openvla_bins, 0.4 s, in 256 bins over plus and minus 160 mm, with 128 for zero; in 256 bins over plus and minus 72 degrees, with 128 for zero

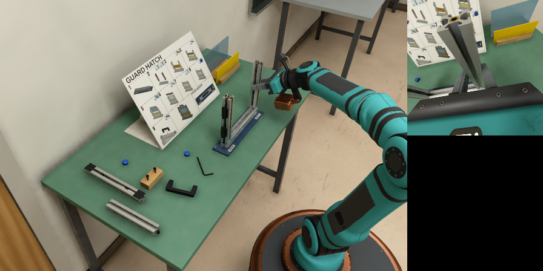R 206 -196 1407, -73 4 69, 54 -58 61, 30. Camera 977, 0 -73 -68

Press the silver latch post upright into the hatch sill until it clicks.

128 130 129 128 128 128 1
